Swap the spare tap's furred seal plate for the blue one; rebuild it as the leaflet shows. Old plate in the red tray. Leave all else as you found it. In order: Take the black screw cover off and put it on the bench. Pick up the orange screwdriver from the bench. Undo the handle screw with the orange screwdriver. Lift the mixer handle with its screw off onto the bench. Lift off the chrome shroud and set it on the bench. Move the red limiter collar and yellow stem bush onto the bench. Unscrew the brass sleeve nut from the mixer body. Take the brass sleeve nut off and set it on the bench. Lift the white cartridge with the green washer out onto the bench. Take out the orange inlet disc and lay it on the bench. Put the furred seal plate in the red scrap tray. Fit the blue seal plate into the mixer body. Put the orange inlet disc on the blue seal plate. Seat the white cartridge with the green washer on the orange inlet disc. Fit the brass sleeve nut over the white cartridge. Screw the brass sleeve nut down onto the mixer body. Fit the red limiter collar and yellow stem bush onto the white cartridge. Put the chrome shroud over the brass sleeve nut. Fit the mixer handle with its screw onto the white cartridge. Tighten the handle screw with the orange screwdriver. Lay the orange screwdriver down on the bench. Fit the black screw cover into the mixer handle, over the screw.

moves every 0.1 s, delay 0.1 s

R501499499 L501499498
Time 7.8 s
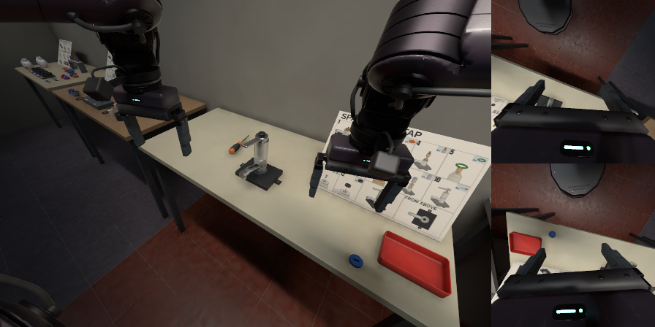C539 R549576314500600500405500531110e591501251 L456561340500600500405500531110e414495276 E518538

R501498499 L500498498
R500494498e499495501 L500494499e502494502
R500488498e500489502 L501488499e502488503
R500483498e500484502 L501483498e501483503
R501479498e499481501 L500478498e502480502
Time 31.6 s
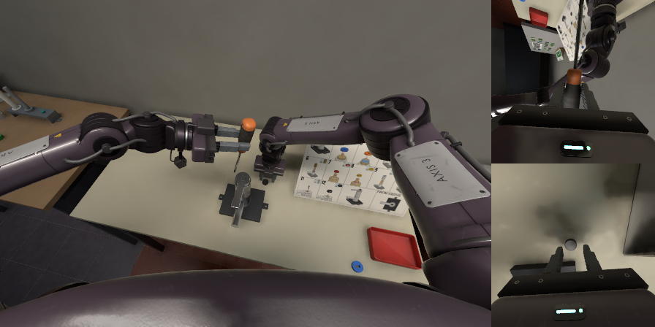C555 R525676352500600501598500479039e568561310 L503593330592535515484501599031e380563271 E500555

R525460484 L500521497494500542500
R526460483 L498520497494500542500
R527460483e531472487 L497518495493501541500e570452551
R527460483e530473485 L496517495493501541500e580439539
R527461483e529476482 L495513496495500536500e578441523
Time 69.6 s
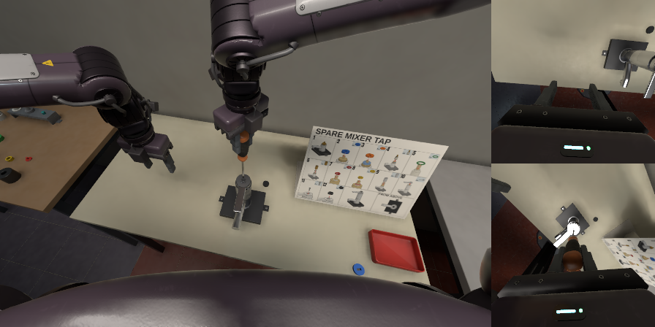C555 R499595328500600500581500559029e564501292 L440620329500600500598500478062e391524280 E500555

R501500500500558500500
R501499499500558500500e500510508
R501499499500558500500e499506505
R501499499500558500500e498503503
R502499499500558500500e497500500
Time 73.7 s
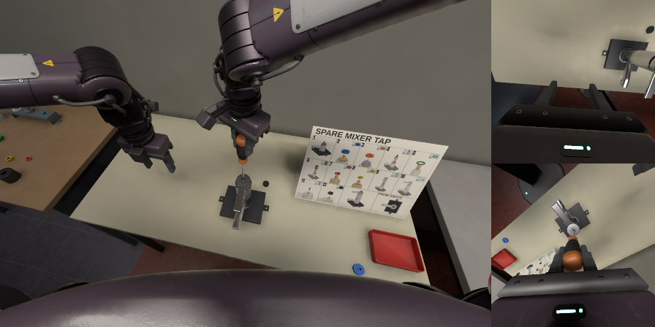C555 R500598328500600500419500559029e555492282 L440620329500600500598500478062e391524280 E500555

R501495498500501500500
R501489498500506500500
R501490498500510500500
R501495498500517500500
R501499499500534500500
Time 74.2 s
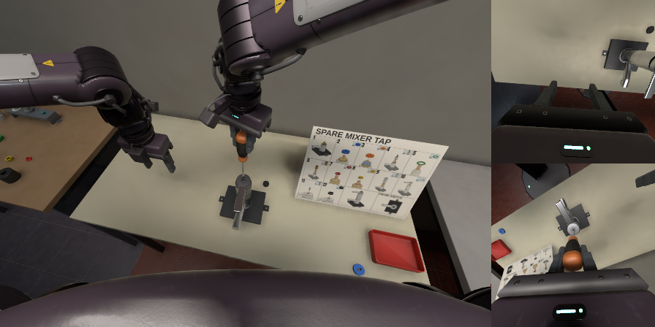C555 R500595328500600500418500558029e556491280 L440620329500600500598500478062e391524280 E500555

R501500499500550500500
R501499499500556501500
R501499499500557500500
R501499498500558500500
R500499498500558500500
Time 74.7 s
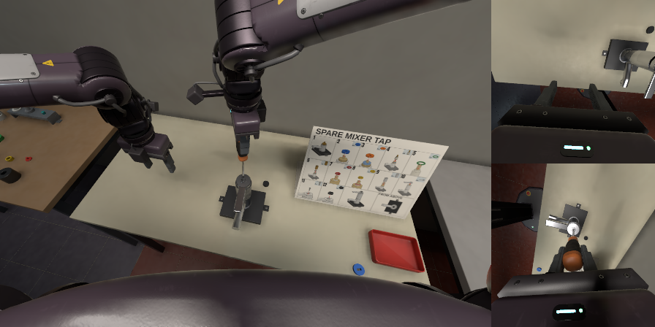C555 R500595328500600500494500600029e561496287 L440620329500600500598500478062e391524280 E500555

R500499499501558500500
R501500499500558500500
R501500499500558500500e502513511
R501499499500558500500e499508507
R501499499500558500500
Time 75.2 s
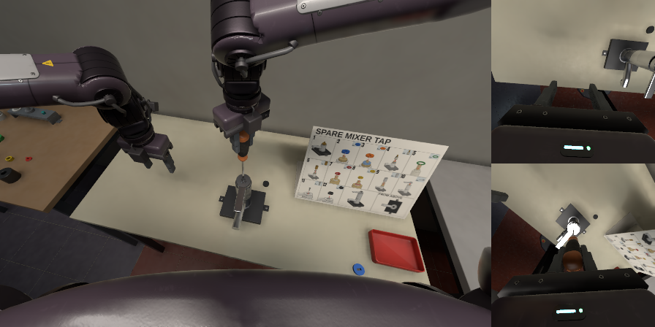C555 R499595328500600500587500550029e565504294 L440620329500600500598500478062e391524280 E500555

R501499499500558500500
R502500499500558500500e498506504
R502500499500558500500e497501501
R501499499500558500500e497499500
R501499499500558500500e497500501
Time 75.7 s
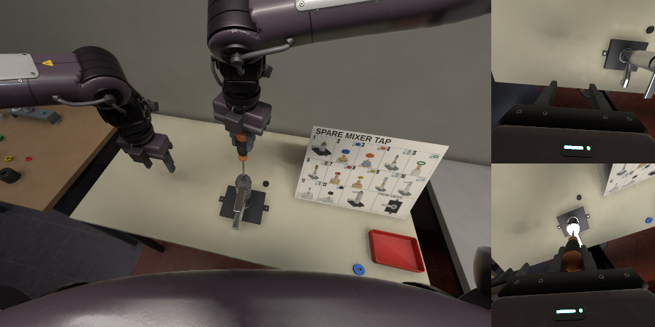C555 R499595328500600500583500444029e566507296 L440620329500600500598500478062e391524280 E500555

R502499499500558500500e498501501
R502499499500558500500e498500500
R502499499500558500500e499501501
R502500498500555500500e498500500
R501502498500541500500e498500500
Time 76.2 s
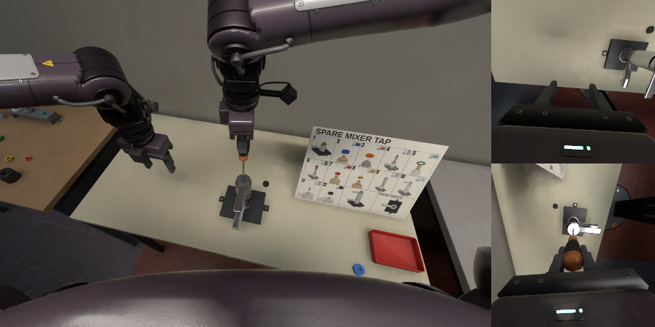C555 R500595329500600500487500401029e566507296 L440620329500600500598500478062e391524280 E500555

R501505499500525500500
R501507499500512500500
R501507499
R501504499
hold
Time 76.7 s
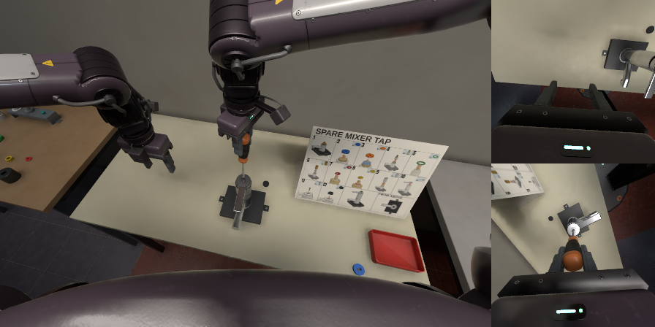C555 R500598329500600500446500416029e565508297 L440620329500600500598500478062e391524280 E500555

hold
R502501498500476500500
R502501498500452500500e495490493
R501501498500443500500
R501501497500443500500
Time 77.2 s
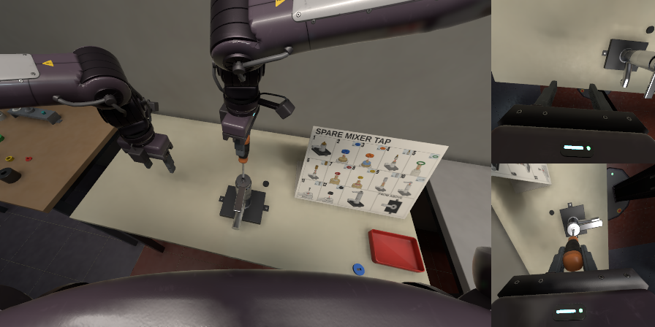C555 R500598329500600500478500402029e565506296 L440620329500600500598500478062e391524280 E500555

R501501497500443500500e491487490
R501501498500442500500
R501501498500442500500
R501501498500443500500e489489490
R501501498500443500500
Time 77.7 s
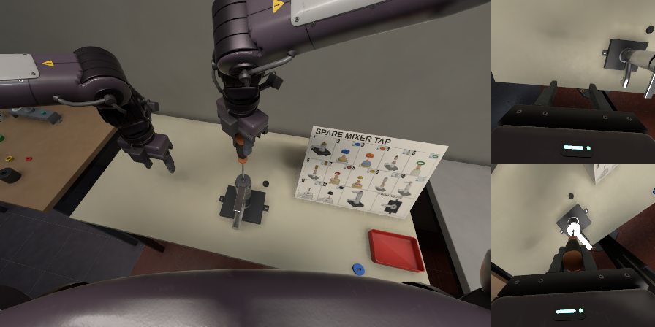C555 R499598329500600500576500435029e561499290 L440620329500600500598500478062e391524280 E500555

R501502497500442500500
R502501497500442500500e488490488
R502501498500443500500
R502501498500443500500e494497496
R502501498500443500500e499502502
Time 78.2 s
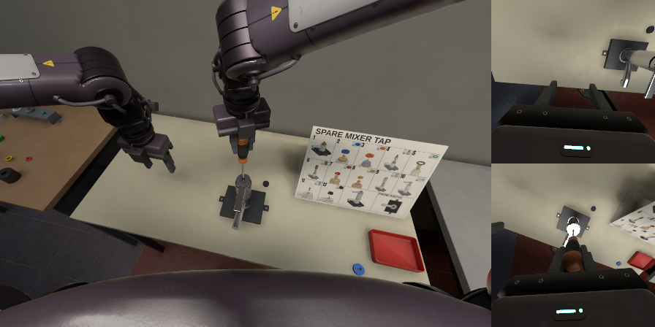C555 R499598329500600500593500537029e556493283 L440620329500600500598500478062e391524280 E500555

R502501498500443500500e500503503
R502501498500443500500e498501502
R502501498500443500500e498501502
R502501498500443500500e499502503
R502501498500443500500e499503503
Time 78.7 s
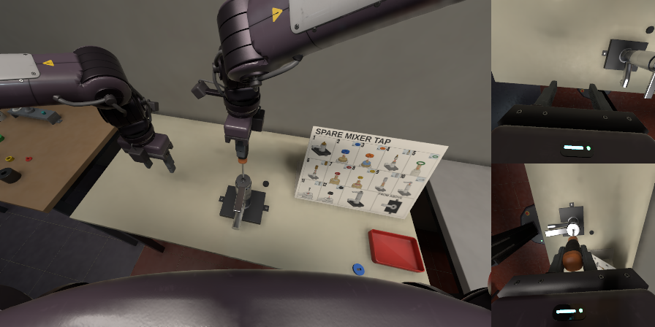C555 R499598328500600500511500599029e556492283 L440620329500600500598500478062e391524280 E500555

R502501499499443500500e499503503
R502501499499443500500e497502502
R502501499500446500500e498502503
R501501498500467500500
R501501498500488500500
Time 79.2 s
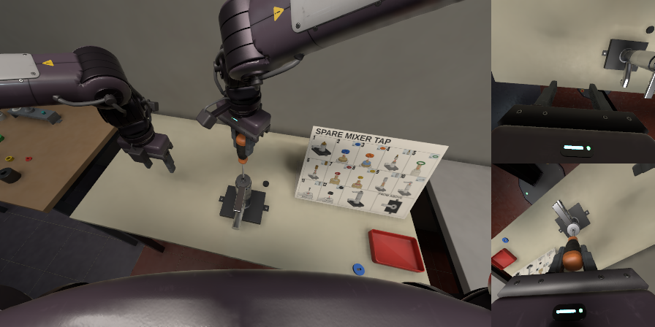C555 R500598328500600500419500558029e556492283 L440620329500600500598500478062e391524280 E500555

hold
hold
hold
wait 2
R501495498500504500500 L509496499
R502488498500508500500 L519494499501500500500
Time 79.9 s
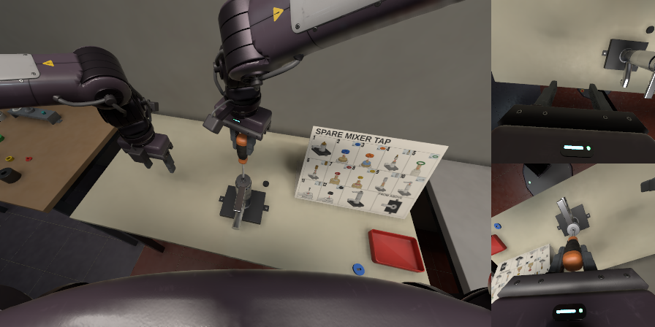C555 R500598328500600500413500550029e556492282 L440620329500600500598500478062e391524280 E500555

R507484499500507500500 L532496498
R514484501500506501500 L543500497502500499500
R528488504500510501500e523502502 L550503498502500499500
R542491506500514500500e534508506 L551505499502500499500
R549494508500515500500e537510504 L551507499502500500500
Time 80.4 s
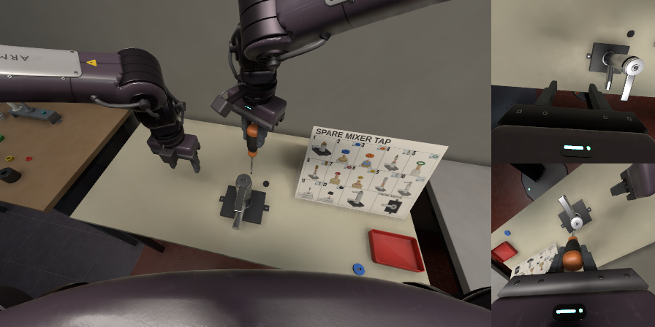C555 R509591330499600500423500564029e563491281 L461620329501600503598500478062e401522290 E500555

R550496509499516500500e538513504 L550508498503500500500
R549496508500516499500e538516505 L548509498503500499500
R549497507500516499500e537518503 L547510498502500499500
R550498507500517499500e533516499 L546512498502500499500
R550499508500517500500 L543513498502500499500
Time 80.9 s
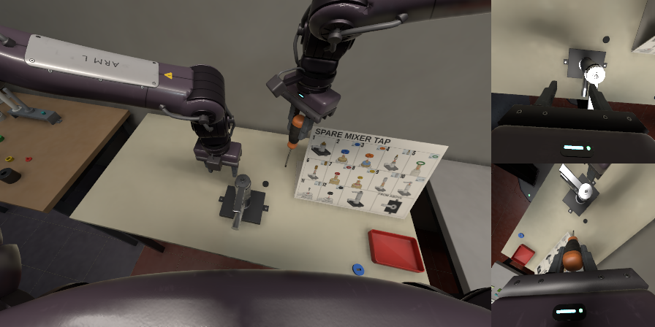C555 R535589335499600500447500585029e585498281 L487626328501600506598500478062e420524302 E500555

R549499508500516500500 L532513498502500499500
R549499508500516499500 L519511498
R547500509500516499500 L508506499
R546501509500516499500
R546502508501516499500
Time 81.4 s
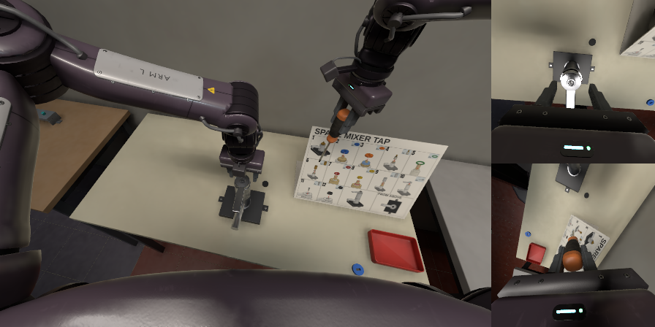C555 R563589340499600499475500597029e599504276 L499631328502600508598500479062e433528307 E500555

R544504507501515499500
R534506505500512500500
R522507503500508500500
R509504501500504499500
hold
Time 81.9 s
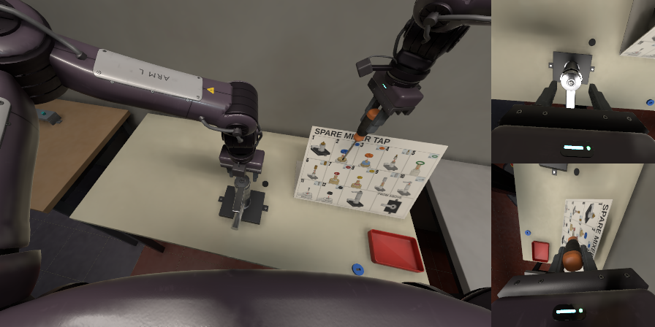C555 R582593343499600500498500600029e605508273 L499631328502600509598500478062e433528307 E500555

hold
R498498498
hold
hold
hold
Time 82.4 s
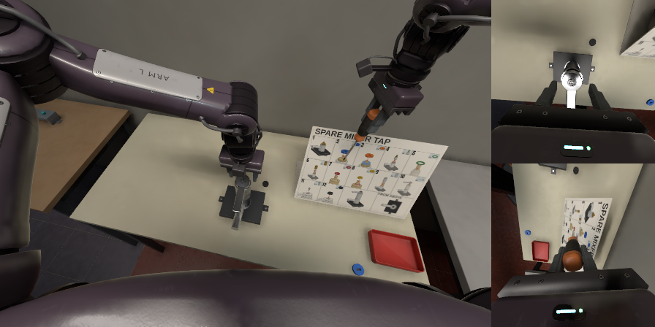C555 R582593344500600500498500600029e606508273 L499631328502600509598500478062e433528307 E500555

R497499499 L497500499
hold
hold
L499499498
hold
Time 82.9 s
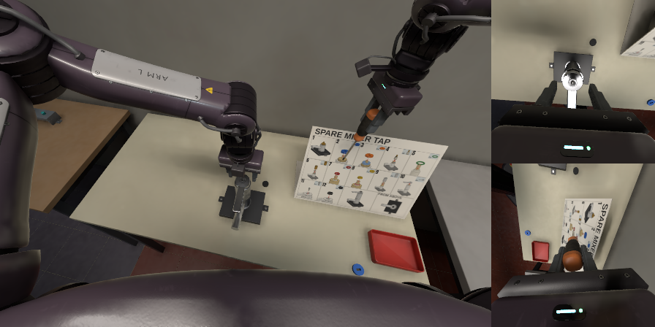C555 R581593344500600500498500600029e606508273 L499631328502600508598500479062e433528307 E500555

L499502499
L498508500
L497514500
L497517499
L498515499e505508503
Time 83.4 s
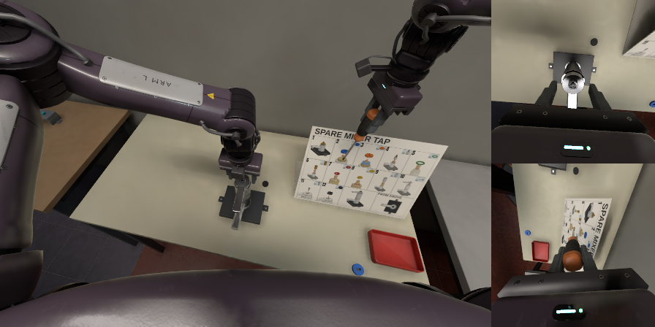C555 R581593344500600500498500600029e605508273 L498636328502600508598500479062e433530308 E500555

L499511499e505505502
L499507498
hold
hold
L499499499501500500460
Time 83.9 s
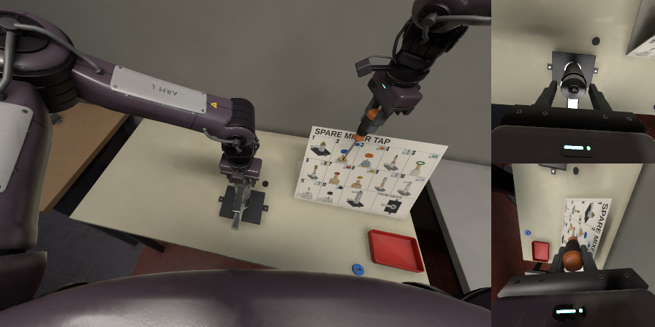C555 R581593344500600500498500600029e605508273 L498641328502600508598500479062e434533309 E500555

L499499499501500500460
L499499499500500500460
hold
hold
L499499498500500500460
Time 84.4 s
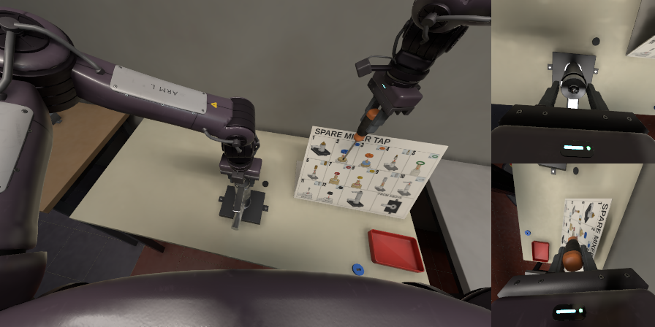C555 R581593344500600500498500600029e605508273 L498640328502600509598500479048e434533308 E500555

L499499498500500500490
L499499499500500500490
L499500499500500499490
hold
hold
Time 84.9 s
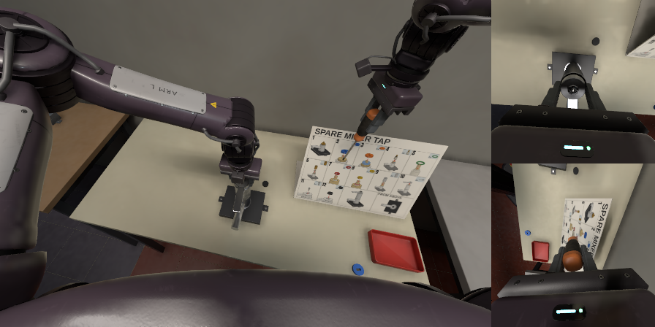C555 R581593344500600500498500600029e605508273 L498640328502600509598500479047e434533308 E500555

hold
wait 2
L499499499498502501500
L499499499496503501500
L499498499495503500500
L499497499494504500500
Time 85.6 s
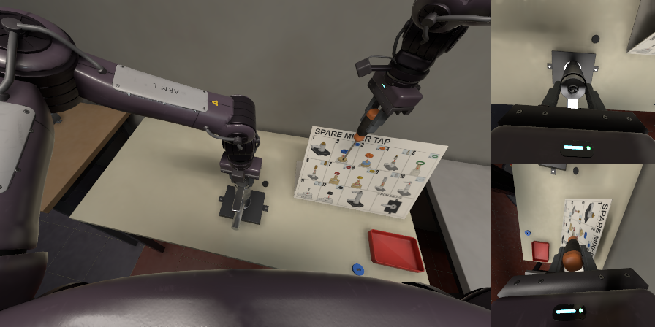C555 R581593344500600500498500600029e605508273 L498640328502600505597500476047e435533309 E500555

L499496499
L499495499498501501500
hold
L499497499
hold
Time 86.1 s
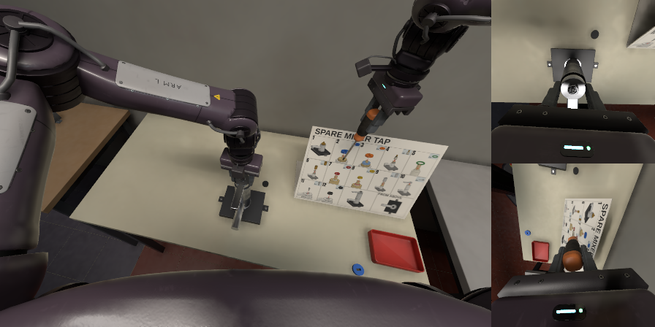C555 R581593344500600500498500600029e605508273 L498639328501600499596499472047e436533309 E500555

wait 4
L498499499
hold
hold
hold
L498494498
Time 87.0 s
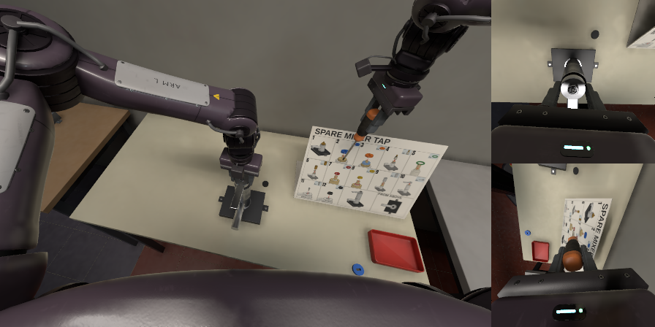C555 R581593344500600500498500600029e605508273 L498639329501600499596499472047e436533308 E500555

L498488498
L497485498
L493487498501500500500
L479495495502500499500
L464505492503500499500
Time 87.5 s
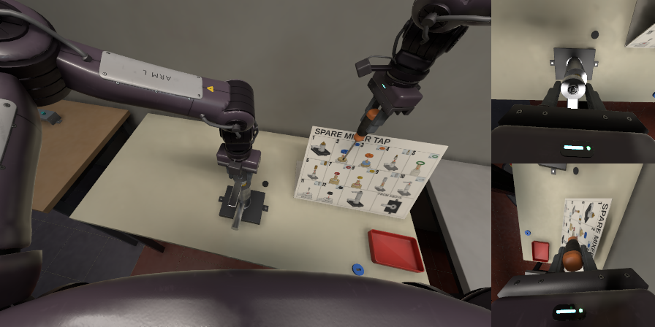C555 R581593344500600500498500600029e605508273 L496633328501600501596499472047e433529307 E500555

L455516490504500499500e464503491
L454524490505500499500e465507490
Re496498502 L458531490505500499500e464520491
L463536491504500499500e462537491
L467541492504500499500e464544489
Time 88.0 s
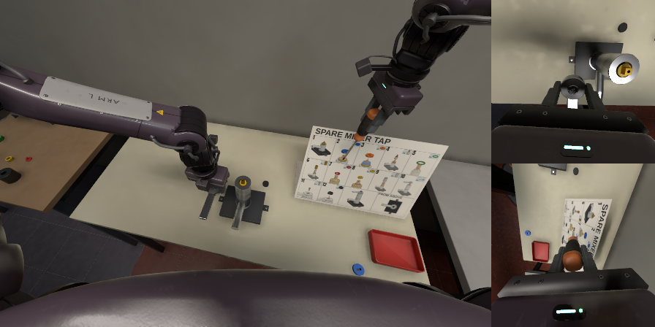C555 R581592344500600500498500600029e605508273 L474646324503600509596499472047e413533302 E500555

L470545494505500499500e471543488
Re497500504 L477548496505500499500e480539489
L483549496505500499500e485540489
R500499498 L490547497505500499500e493537492
L495541499505500499500e496534492
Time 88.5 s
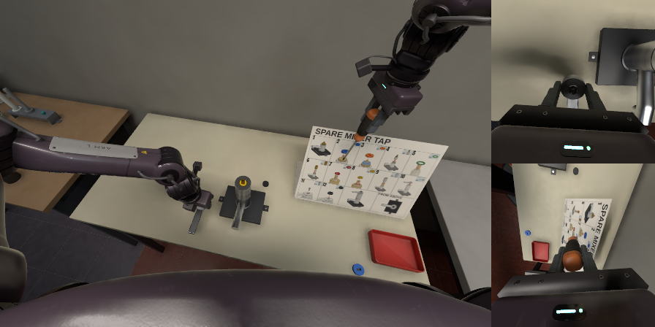C555 R582593344500600500498500600029e605508273 L461672321505598517596500472047e399556296 E500555

L498528500e500524495
L500515499
L501506499
hold
hold
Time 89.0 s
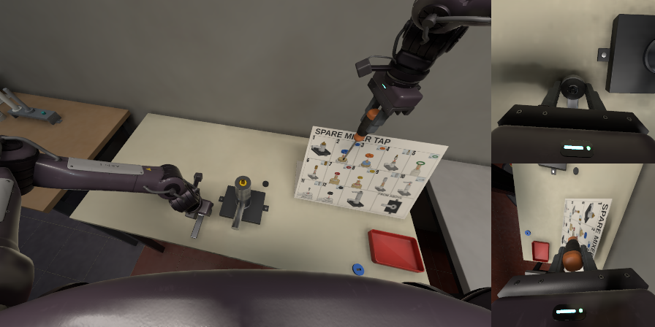C555 R582593344500600500498500600029e605508273 L460684322506598521596500472047e398567294 E500555

hold
L500500499500500500513
hold
hold
hold
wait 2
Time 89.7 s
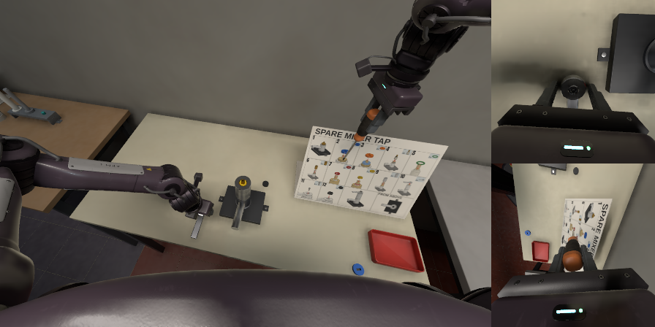C555 R582593344500600500498500600029e605508273 L460684322505598520596500472060e399567294 E500555

L500495499
L500487499
L500480499
L500475499
L501468500498499500508
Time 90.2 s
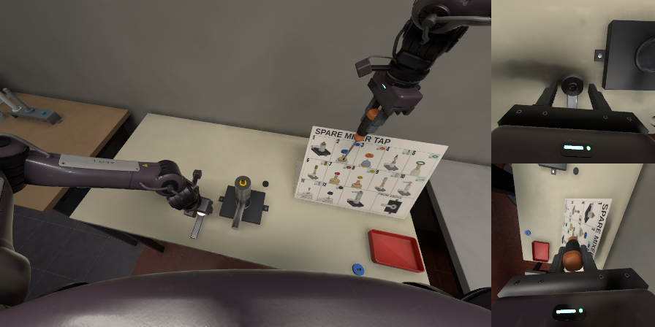C555 R582593344500600500498500600029e605508273 L460678321506598521596500472060e397565293 E500555

L504459500496499501500
L509454500496499501500
L514453501495498501500e509477510
L520454502495498502500e519477516
Re497501503 L527457504495499502500e525479519
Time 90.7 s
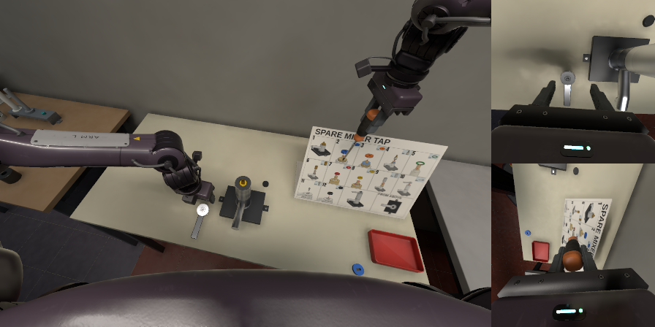C555 R582593344500600500498500600029e605508273 L465655322504599514597500475068e397555294 E500555

L533462505495499501500
L538467506495499501500
L542473507495499501500e545476521
L545479508495499501500e554470519
L542489507496499501500e550480514
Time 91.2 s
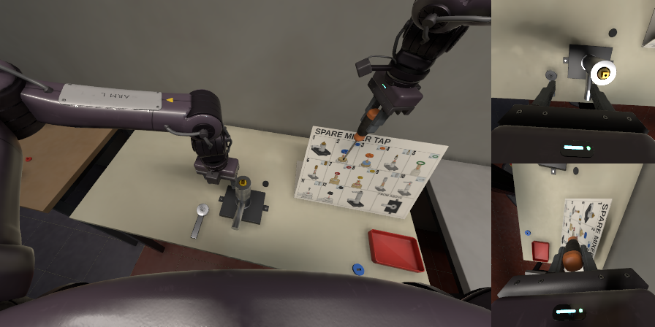C555 R582593344500600500498500600029e605508273 L485636326502600505597500477068e414543305 E500555

L535501505497499501500e542500511
L523511503498499500500e529511508
L508519501e516514505
L499524500e508515503
L498525499e505514502
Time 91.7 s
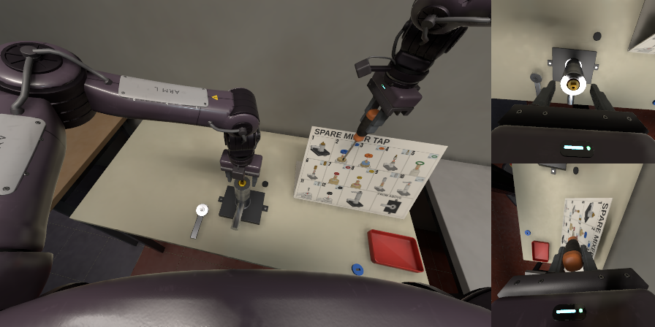C555 R581593344500600500498500600029e604508273 L498642328500600500598500478068e432542310 E500555

L499522498500500500500
L499516498
L500509499
L499504499
hold
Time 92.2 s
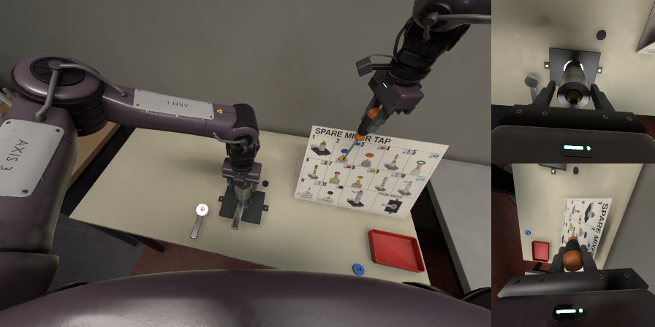C555 R581592344500600500498500600029e605507273 L498650328500600500598500478068e434546311 E500555

hold
L498499499500500500460
L499499499500500500460
L499499499500500500460
hold
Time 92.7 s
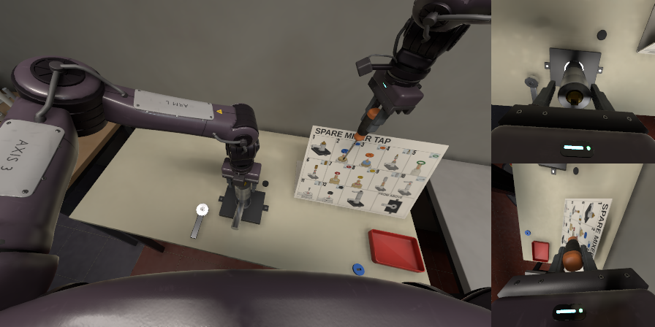C555 R581592344500600500498500600029e605507273 L498650329500600500598500478067e435547311 E500555

L499500498500500500460
L498500499500500500490
L498500499500500499490
L499499499500500500490
hold
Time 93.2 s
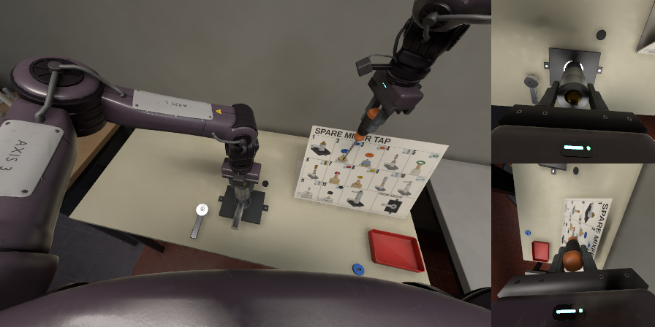C555 R581592344500600500498500600029e605507273 L498650329500600500598500478053e434547311 E500555

hold
hold
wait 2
L498496498
L499492499
L498487499
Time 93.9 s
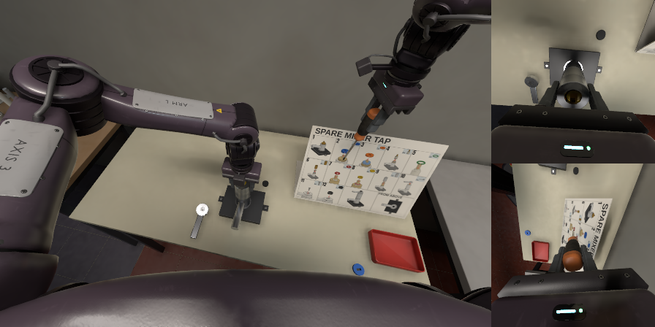C555 R581592344500600500498500600029e605507273 L498649328500600500598500478053e434546311 E500555

L499479499
L499471499
L498466498
L499464498e498471495
L498465499500500500500e501469494
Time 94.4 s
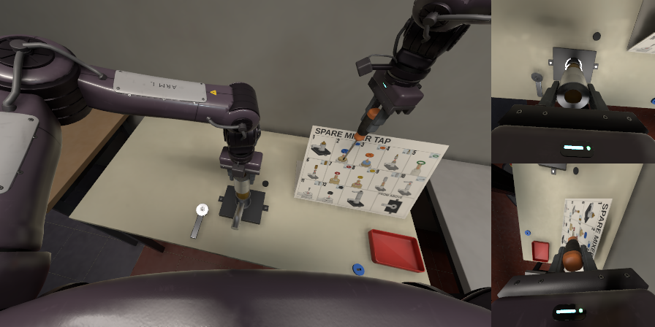C555 R581592344500600500498500600029e605507273 L498635328500600500598500478053e432540309 E500555

L495466501e497477494
L490471504e491489495
L476489512e482500496
L462509518
L456521521
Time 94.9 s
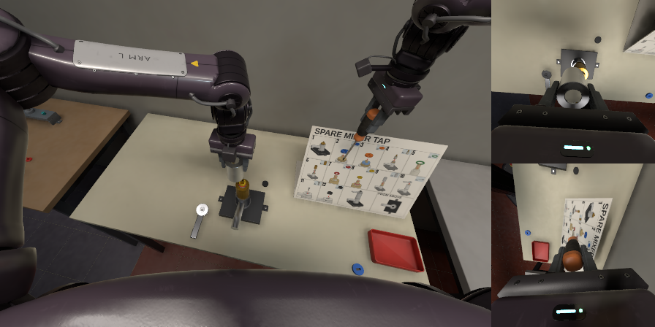C555 R581593344500600500498500600029e604508273 L491624333500600500598500478053e426530307 E500555

L457524521
L458525521
L459526520
L460527519
L460528519
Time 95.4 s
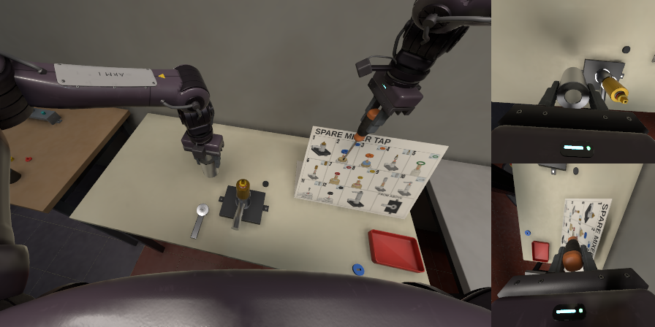C555 R581593343500600500498500600029e605508273 L468638345500600499598500478053e415537304 E500555

L460529520
L460529520e498514501
L461529519
L462529519
L463530518e502527502
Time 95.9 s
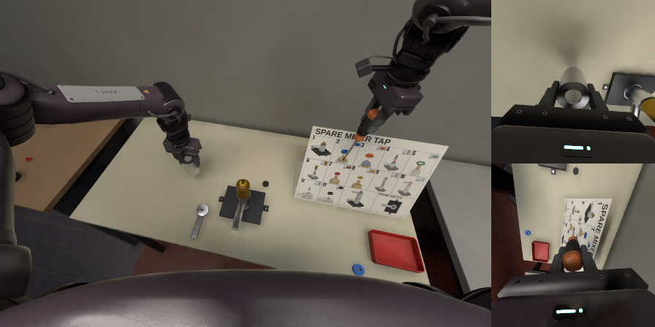C555 R582593343500600500498500600029e605508273 L446655356500600499598500478053e411545303 E500555

L464531518e505531503
L468531515e510529505
L475528512e513526504
L487521506
L497513500
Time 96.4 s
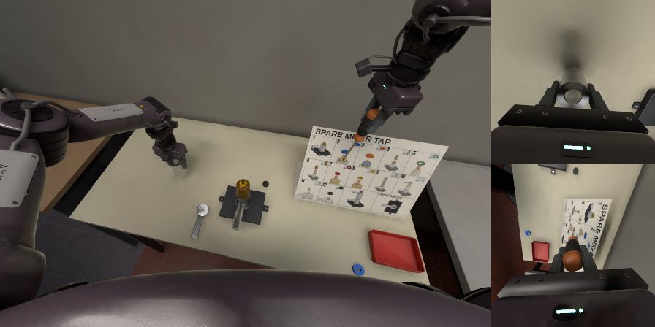C555 R582593343500600500498500600029e606507273 L430671365500600499598500478053e413559304 E500555

L500505498
L500501498
hold
hold
L500500498500500500512
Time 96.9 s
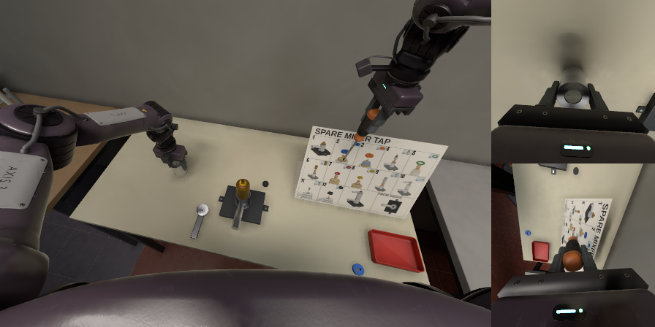C555 R581593343500600500498500600029e605508273 L429674366500600500598500478053e414562305 E500555

hold
hold
hold
hold
hold
